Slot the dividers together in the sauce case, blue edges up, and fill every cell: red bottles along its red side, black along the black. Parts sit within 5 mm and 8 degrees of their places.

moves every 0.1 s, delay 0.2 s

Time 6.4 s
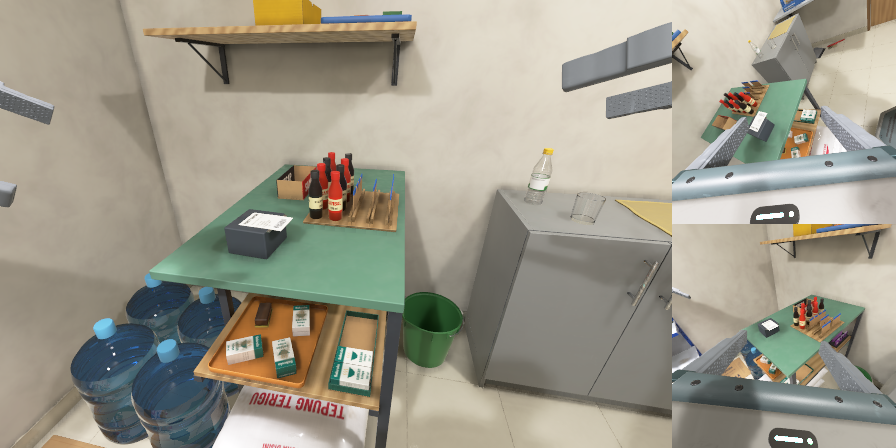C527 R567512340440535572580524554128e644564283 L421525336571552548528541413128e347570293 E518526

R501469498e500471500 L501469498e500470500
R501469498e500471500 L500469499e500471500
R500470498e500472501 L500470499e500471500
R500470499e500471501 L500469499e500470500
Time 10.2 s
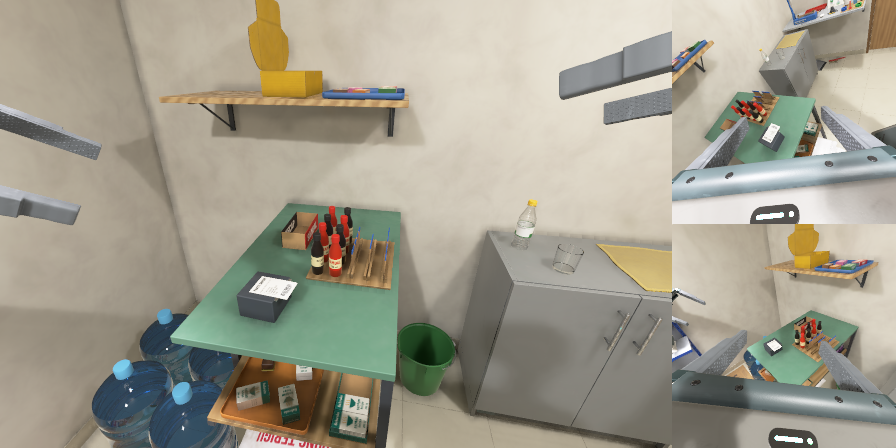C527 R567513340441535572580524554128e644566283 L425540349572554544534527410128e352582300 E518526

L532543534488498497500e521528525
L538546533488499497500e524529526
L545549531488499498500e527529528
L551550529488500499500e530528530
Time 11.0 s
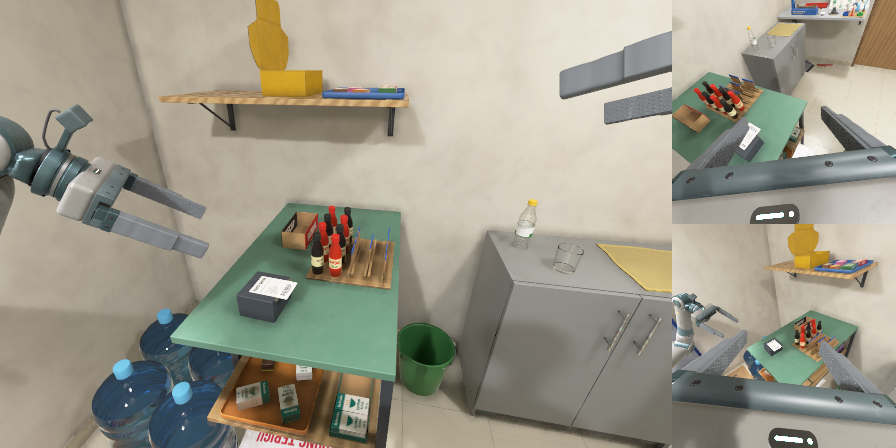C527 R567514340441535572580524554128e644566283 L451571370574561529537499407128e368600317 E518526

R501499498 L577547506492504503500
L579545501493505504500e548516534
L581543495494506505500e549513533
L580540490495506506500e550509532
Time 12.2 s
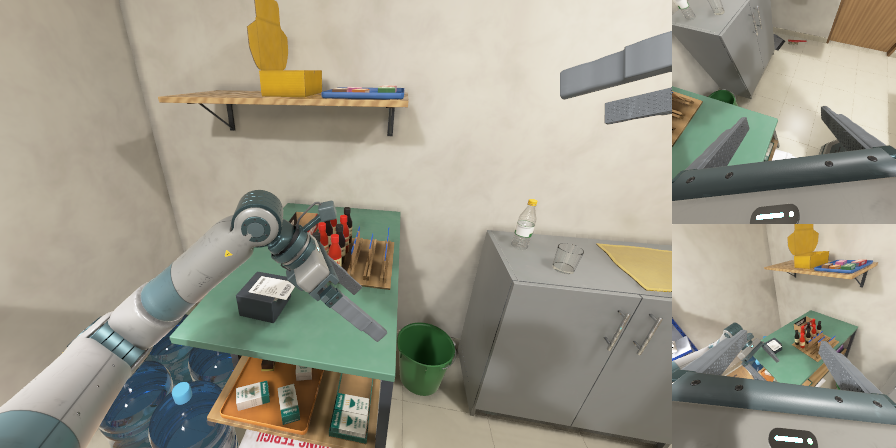C527 R567514339441535572580524554128e643565282 L521610362564576507521491403128e411609344 E518526

L539519474503506505500e533495512
L533517476503505504500e529495510
L527514479503505504500e525495508
L522512482503504503500e520496506
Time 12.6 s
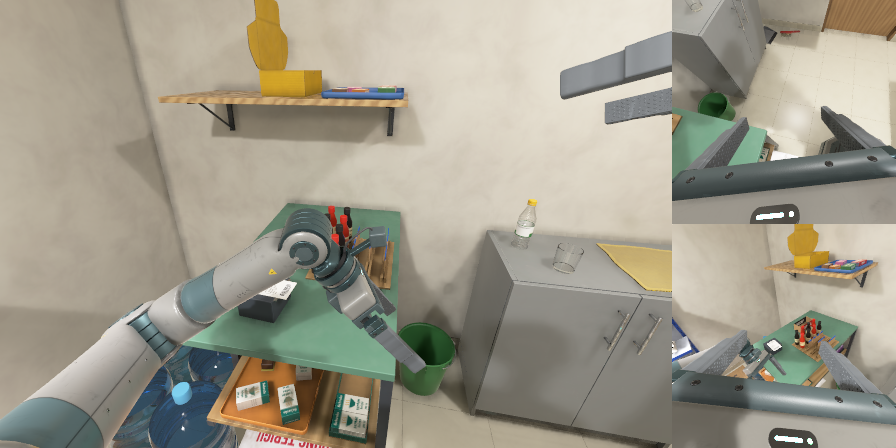C527 R567513339440535572580524554128e643565282 L534617354560580506515496401128e423607349 E518526

L516509485502503502500e516497504
L512506489502502501500e512498503
L507503493
L503501496501501500500
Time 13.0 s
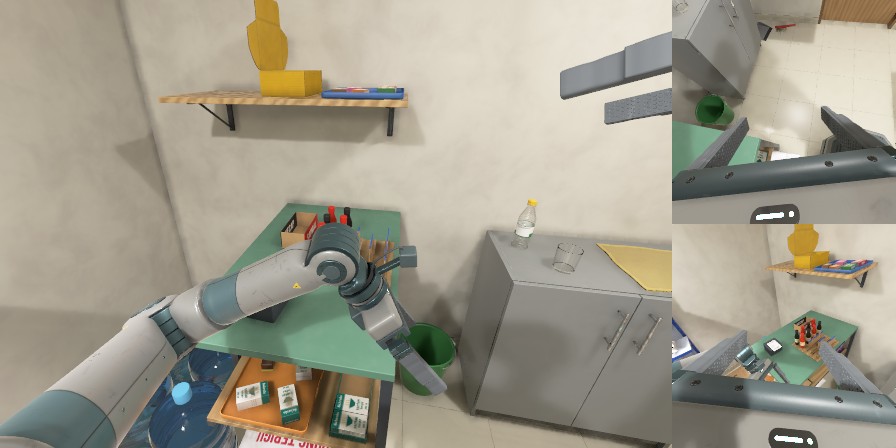C527 R567514339440535572580524554128e643566282 L541621349557582506511499401128e428606350 E518526

hold
hold
hold
hold
hold
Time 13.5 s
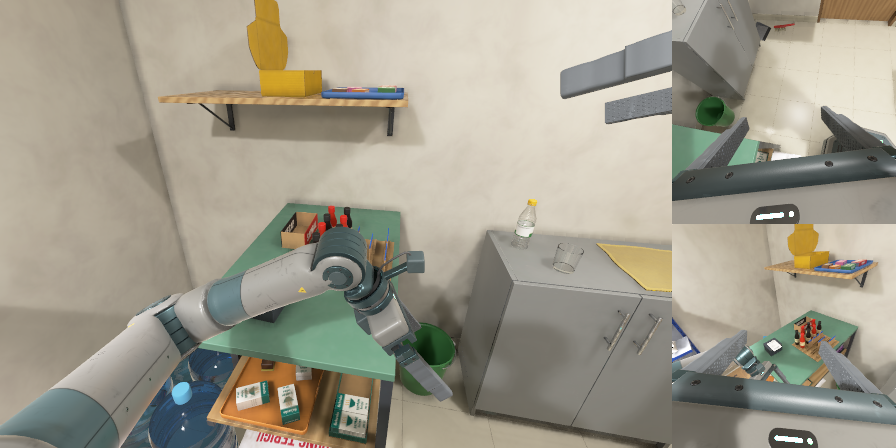C527 R567513339440535572580524554128e643565282 L542621349557582506511500401128e429605351 E518526

L499498498
hold
hold
L499499499
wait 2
R496511497500497498500 L499499499500500500487
R493524494499493495493 L499499499500500500475
R488546491499486490500
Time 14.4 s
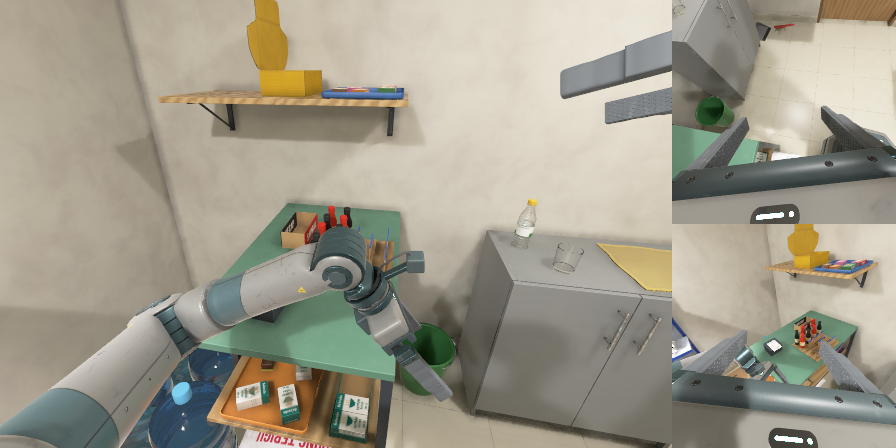C527 R567514339440535572580524555128e643566282 L542621349557582506511500401117e429605351 E518526

R485563489498482486467 L499499499500500500487
R482576487498478484500
R481583485497476483472e495549497 L499499499500500500488
R481586484497475483500e493549497
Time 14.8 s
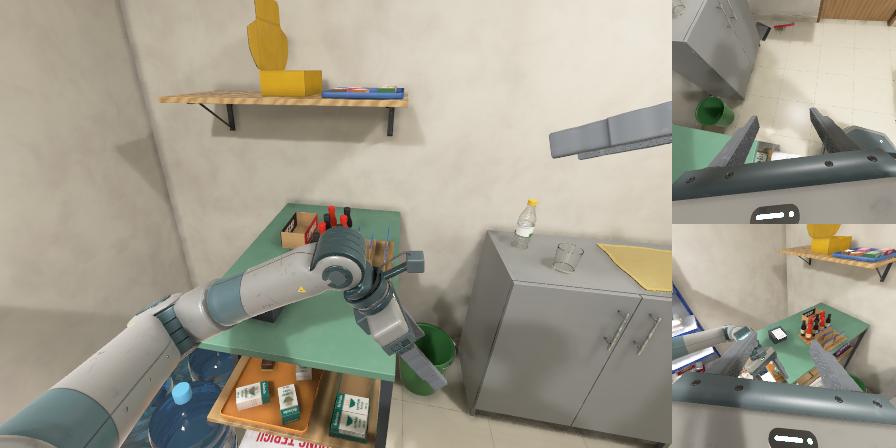C527 R563532337434544561572515568094e643576281 L542621349557582506511500401090e429605351 E518526

R481587483497475482471e490547498 L499499499500500500487
R483587483497475481500
R483587483497475481485 L499499499500500500488
R484587483497474480500e491532497
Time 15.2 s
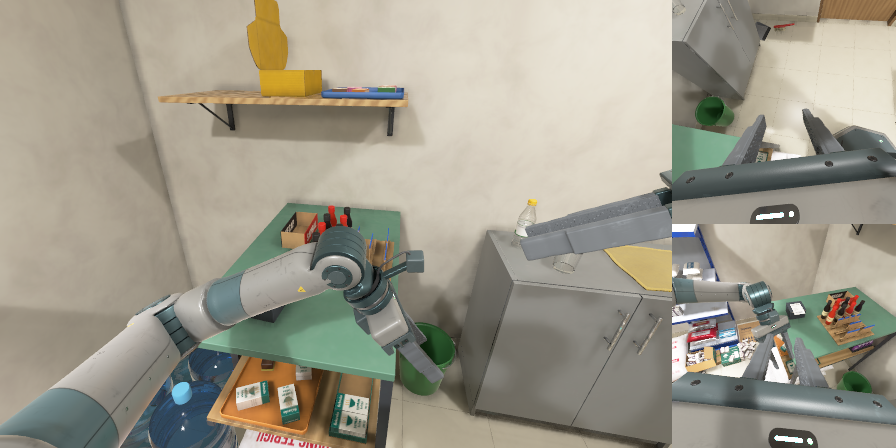C527 R557563331430561538550504586024e641592280 L542621349557582506511500401053e429605351 E518526

R485587483497473480500e496522495 L499500499500500500487
R486587484497471479500e497513497 L500499499
R488586484497471479500e498506499 L500499499500500500487
R489582485497472479500e498499503
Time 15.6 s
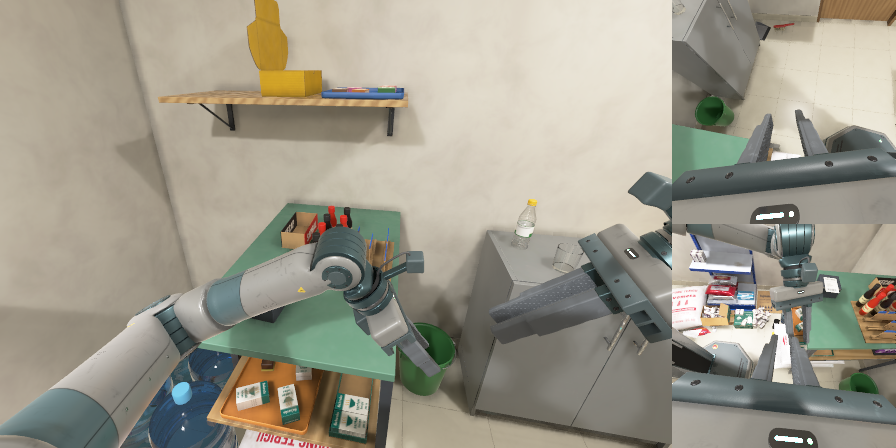C527 R552588327436575518526499597022e639600278 L542621349557582506511500401040e429605351 E518526

R490575486497474481500e497497506 L499499499500500500488
R493560488498480485500e493500508
R495542491499485489500
R497524495
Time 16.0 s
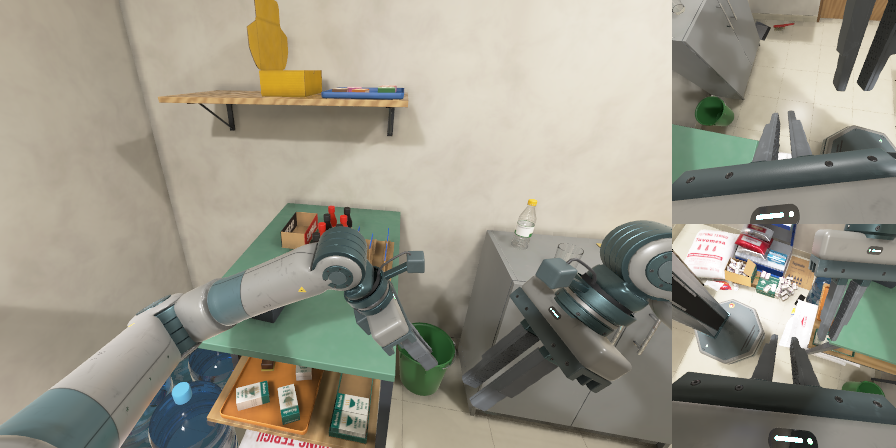C527 R549613323451587499496500600022e638600280 L542621348557582506511499401015e429605351 E518526

hold
hold
hold
hold
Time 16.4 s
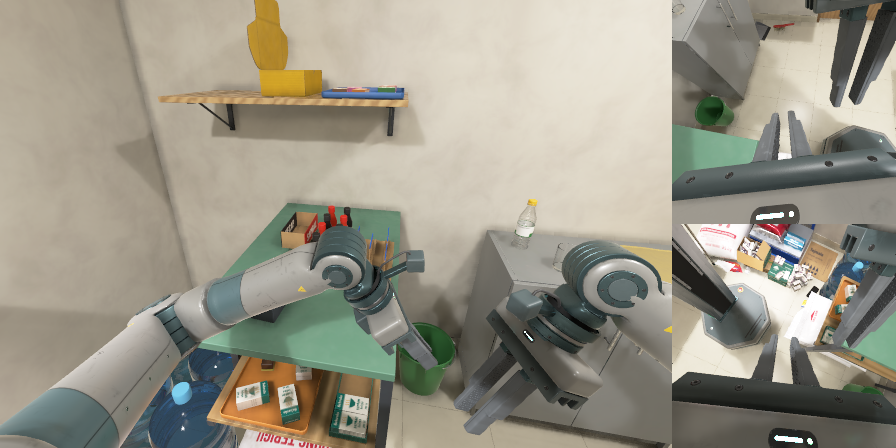C527 R549619322456590495489500599022e637601281 L542620348557582506511499401015e429605351 E518526

hold
hold
R499498498
hold
R499498498
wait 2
B501499501
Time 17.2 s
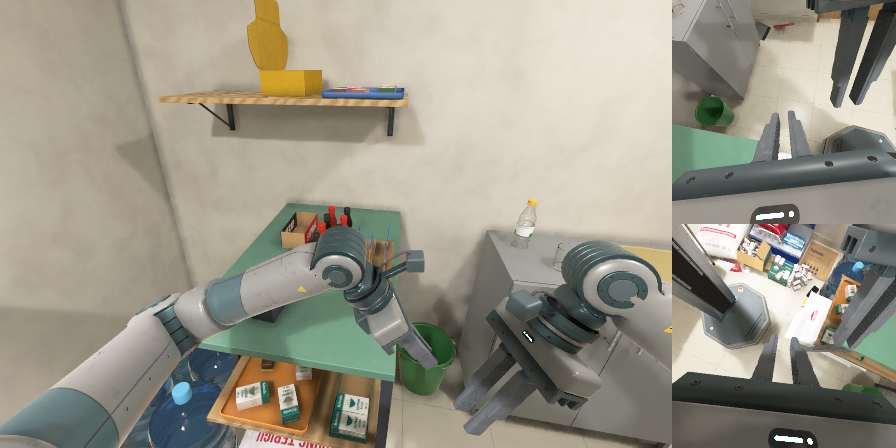C527 R548619321456590495489500599022e637601281 L542621349557582506511499401015e429605351 E518526

B503496503
B505492507
B508488511
B512484515
B515480518
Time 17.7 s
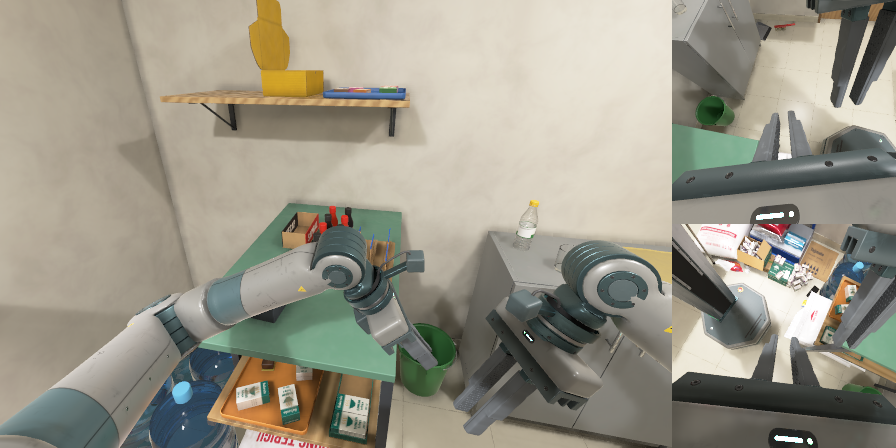C527 R549619322456590495489500599022e638601282 L542620349557582506511499401015e430605351 E518526

B518476522
B521473526
B524469529
B526466532
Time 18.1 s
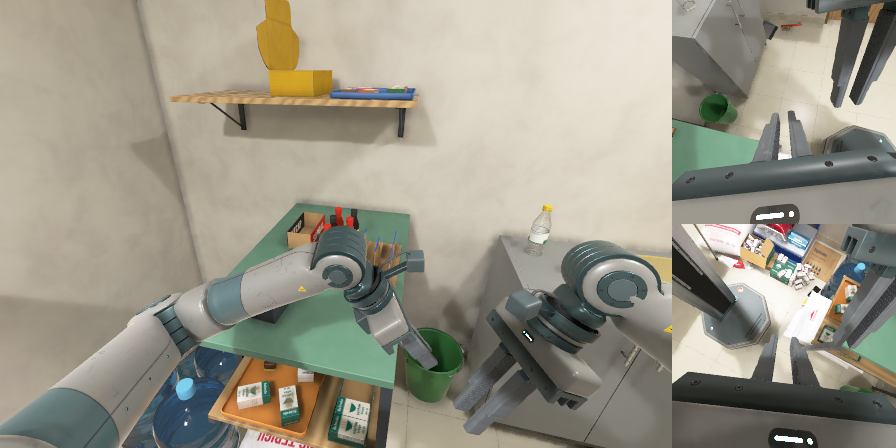C527 R549619322456590495489500599022e638601283 L542621349557582506511499401015e430605351 E518526

B529462536
B532459539
B534456541
B536454544
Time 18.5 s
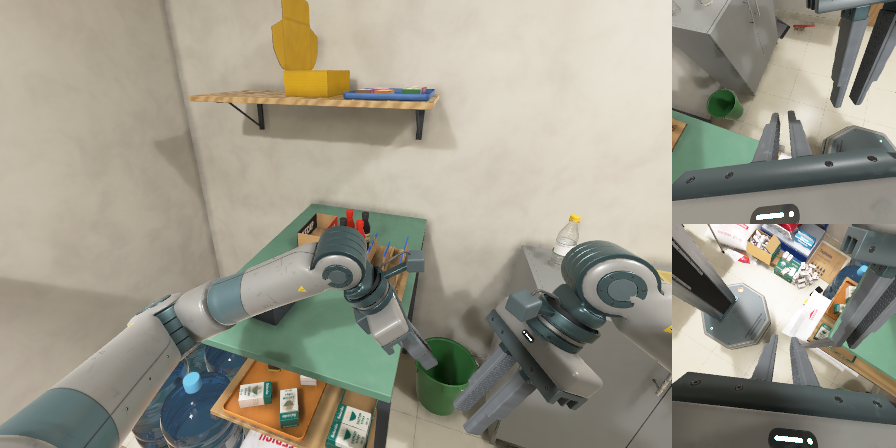C527 R549619322456590495489500599022e639601284 L542620349557582506511499401015e431605351 E518526

B538451547
B540448549
B542446551
B544445553
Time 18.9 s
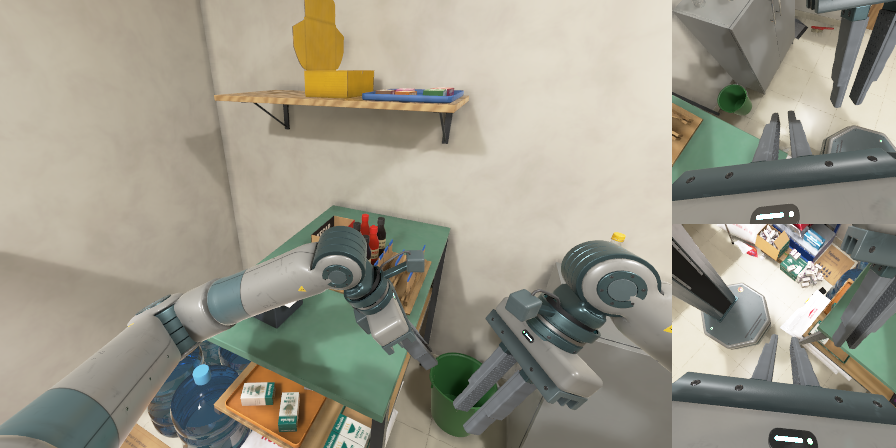C527 R549619322456590495489500599022e639601285 L542620349557582506511499401015e431605351 E518526

B545443554
B546442555
B547441557
B548440558
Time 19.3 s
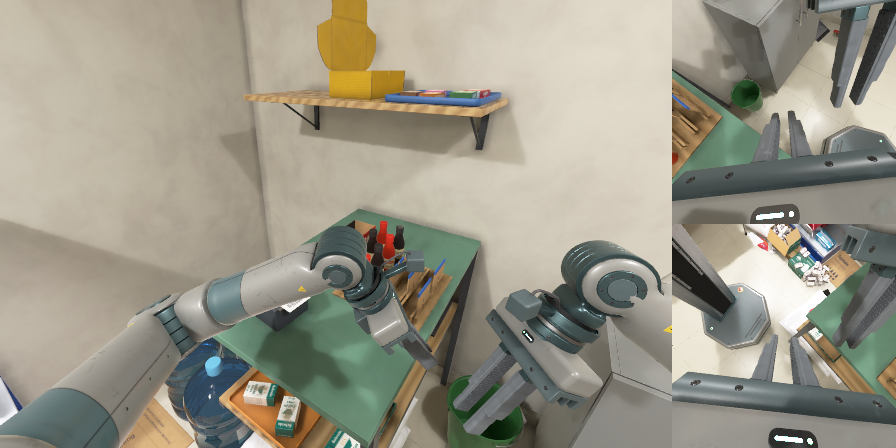C527 R548619322456590495489500599022e639601285 L542621349557582506511499401015e430605351 E518526

B549439558
B549439558
B549439558
B549439558
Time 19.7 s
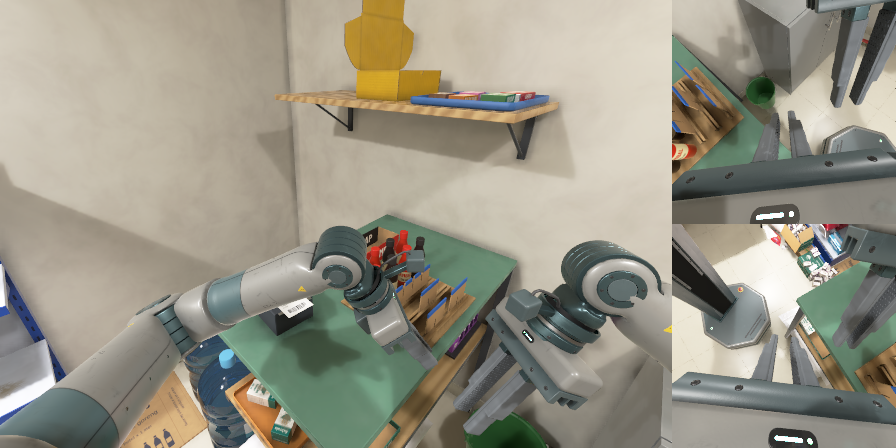C527 R548619322456590495489500599022e637601281 L542620349557582506511500401015e429605351 E518526

B549439558
B548440558
B547441557
B546443555
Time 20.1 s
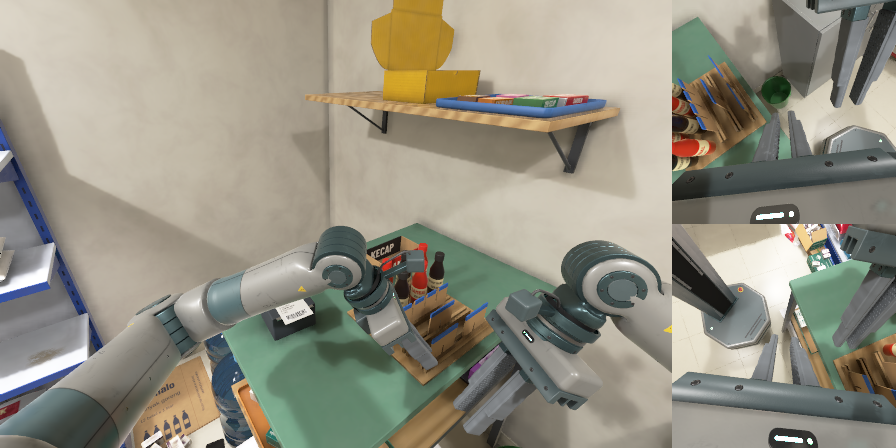C527 R548619322456590495489500599022e636601281 L542621349557582506511499401015e429605351 E518526

B544444553
B543446552
B541447550
B540450548
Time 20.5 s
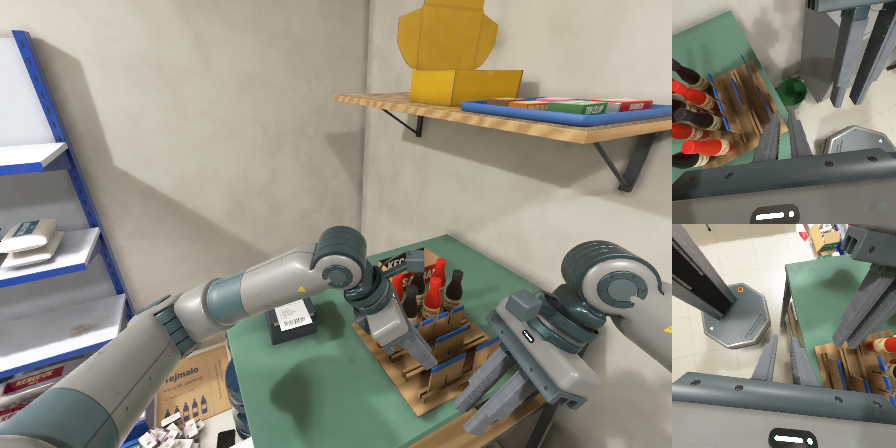C527 R548619322456590495489500599022e636601281 L542621349557582506511499401015e429605351 E518526

B537452545
B535455543
B533457541
B531460538
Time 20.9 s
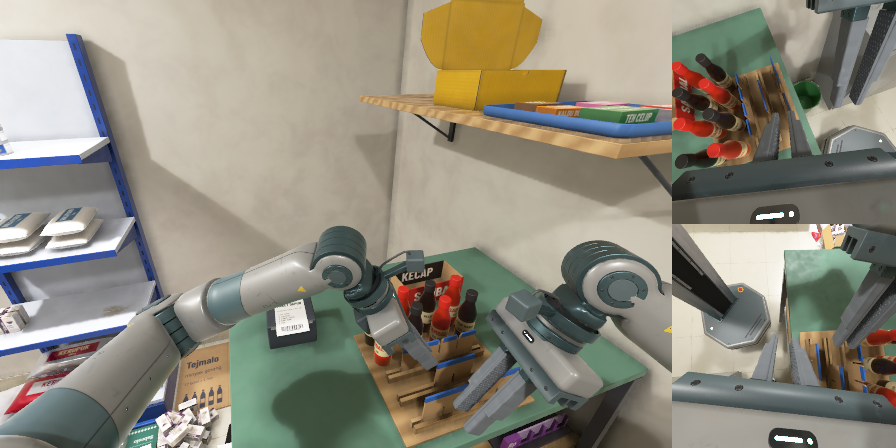C527 R548619321456590495489500599022e636601281 L542621348557582506511499401015e429605351 E518526

B528463534
B525467531
B522470528
B520474524
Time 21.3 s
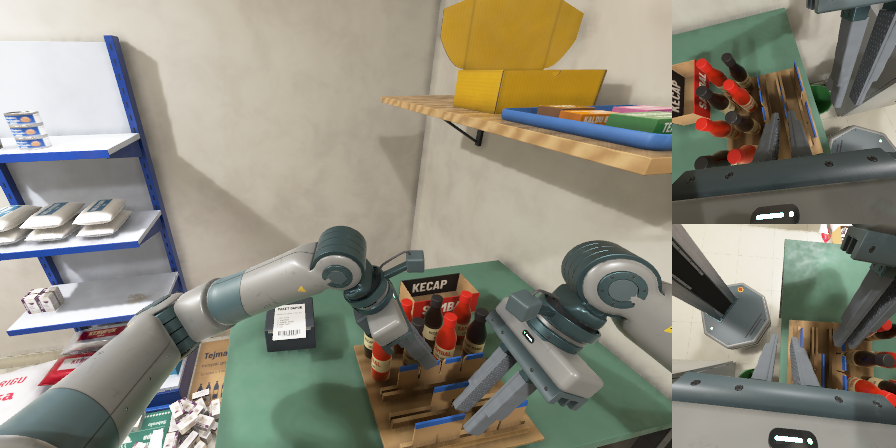C527 R548619321456590495489500599022e636601281 L541621348557582506511499401015e429605351 E518526

B517478521
B514482517
B510486514
B507490509
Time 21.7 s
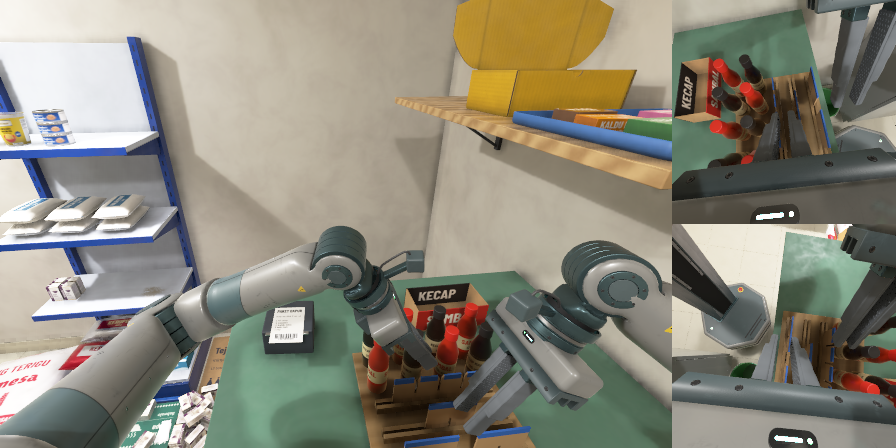C527 R548619321456590495489500599022e637601282 L541621348557582506511499401015e429605351 E518526

B504494506
hold
hold
hold
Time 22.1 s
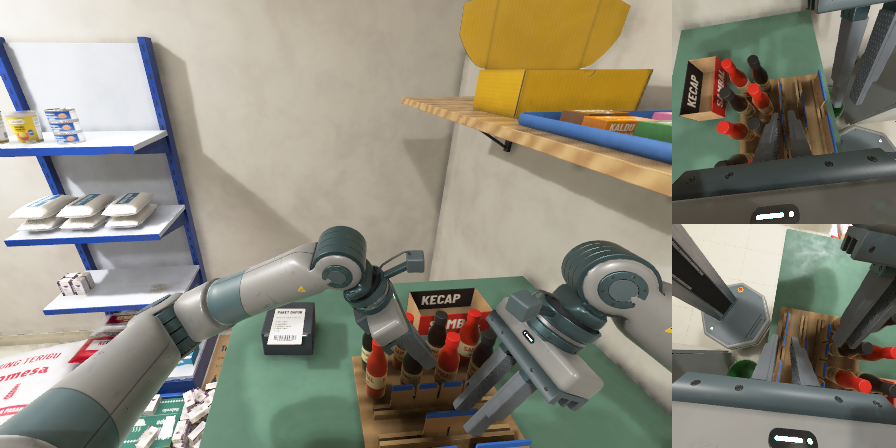C527 R548619321456590495489500599022e636601281 L541620348557582506511499401015e429605351 E518526

hold
hold
hold
E488508
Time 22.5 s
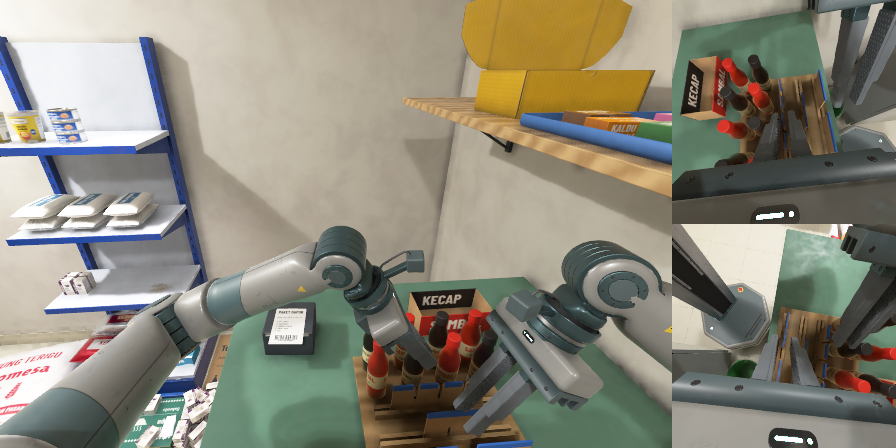C527 R548619321456590495489500599022e637601281 L542620349557582506511499401015e429605351 E518526

E463525
E433545
E416557
E420554
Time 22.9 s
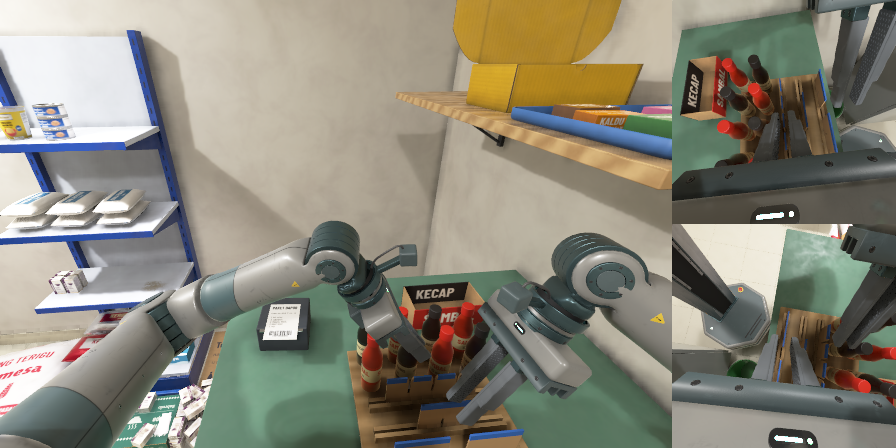C532 R538617326457590490478500598022e630600296 L528619352556582512522499402015e416604341 E512531

E445537
hold
hold
hold
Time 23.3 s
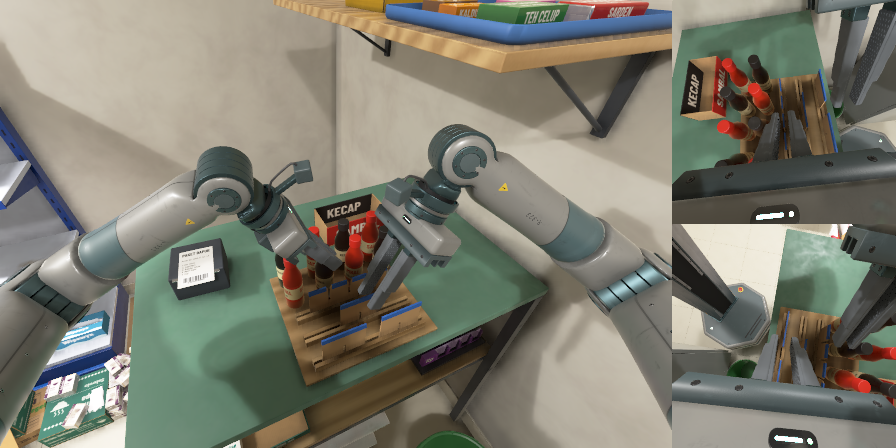C542 R510614332461590479452500588022e607596329 L494615355551582527548499412015e389600314 E496541

hold
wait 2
R500512501501501499500 L492506496502500497500
R500524502502502497500 L483513492504501493500
R499532502 L471523487508502487500
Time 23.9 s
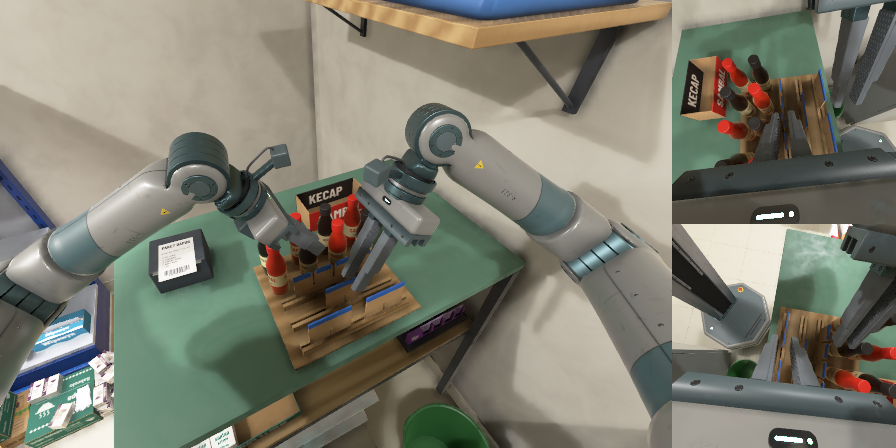C543 R509614333461590479451500587022e606596330 L492615355551582528549500413015e387600312 E495542

R498530502502502497500 L464528485510502483500
R498521500501502498500 L466528486509502484500
L474524489507501487500
L486515494505501492500
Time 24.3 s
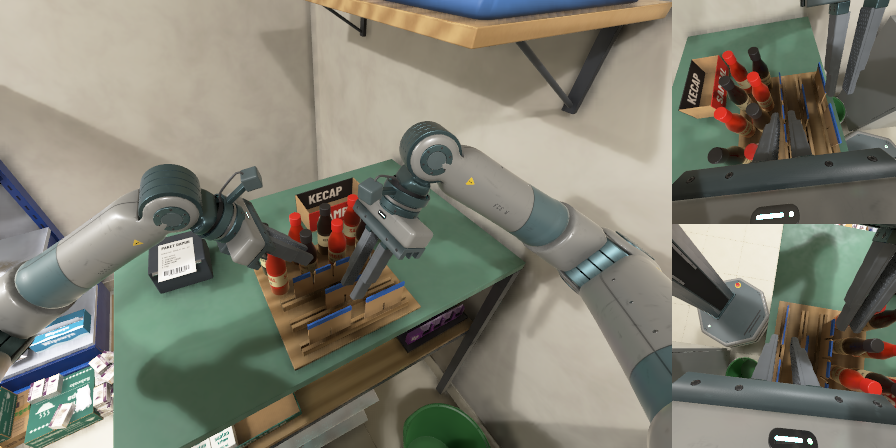C543 R509624334464591481453500588022e607601328 L482624351563570533547500412015e372611292 E495542

hold
R501500500
hold
hold
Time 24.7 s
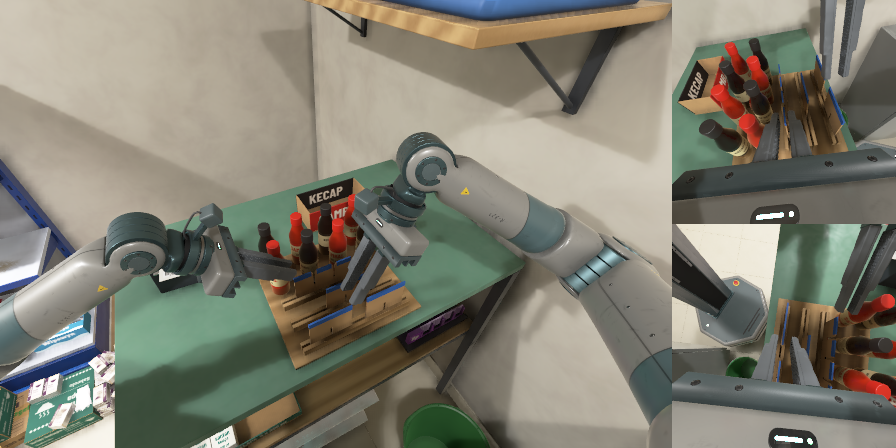C543 R509625334464591481454500589022e606601328 L479628350568564536546500411015e367615283 E495542

hold
R498508497 L505506500
R496517496 L510514503
R493525494 L515522506
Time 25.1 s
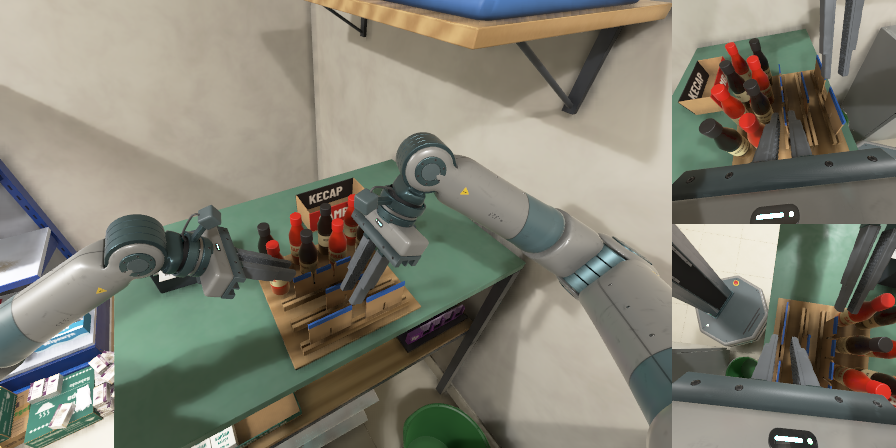C543 R508626334464591481454500589022e606601328 L479629350568564536546500411015e367615283 E495542

R492528494 L518524508499500501500
R491528494 L519523509
R491527494 L519521508
R492523494 L517517507
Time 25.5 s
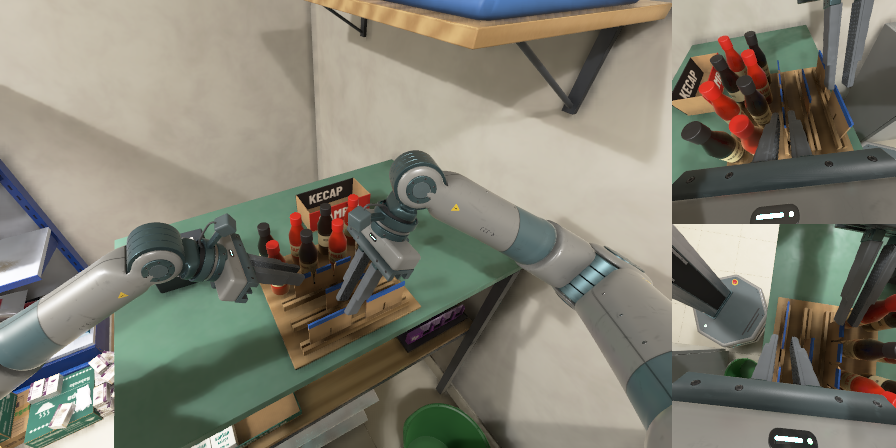C543 R505635332464591481454500589022e605607326 L485636352568565535546500411015e372620284 E495542

R494519495 L514514506
R496511496501499500500 L509509503
R498506498501499500478 L505505501500500500485
hold
